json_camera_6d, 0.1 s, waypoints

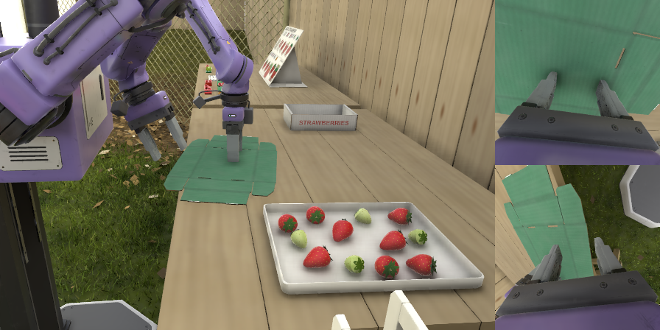R -179 -36 887, 40 86 31, -91 34 22, 58. L -32 -35 1007, 0 93 37, 9 -37 92, 70. Camera 364, 3 -93 -38
{"right": {"position": [-0.179, -0.036, 0.887], "rotation": [-0.085, 0.374, -0.923, -0.912, 0.343, 0.223], "gripper": 0.058}, "left": {"position": [-0.032, -0.035, 1.007], "rotation": [-0.996, -0.036, 0.077, 0.085, -0.372, 0.924], "gripper": 0.070}}

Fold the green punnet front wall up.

{"right": {"position": [-0.179, -0.036, 0.887], "rotation": [-0.089, 0.379, -0.921, -0.915, 0.334, 0.226], "gripper": 0.058}, "left": {"position": [-0.035, -0.028, 1.013], "rotation": [-0.996, -0.040, 0.078, 0.087, -0.374, 0.923], "gripper": 0.070}}
